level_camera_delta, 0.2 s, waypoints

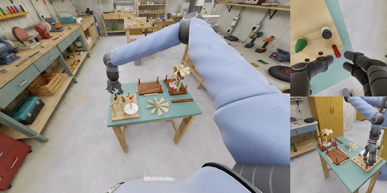R -260 605 647, -19 93 30, -92 -28 28, 23, tips 0 -23 176, 15 22 178, -15 22 178. Base. Camera 698, 0 71 70, 100 0 0

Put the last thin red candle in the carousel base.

R501512500500500500499t500501500m500499500 B500500500
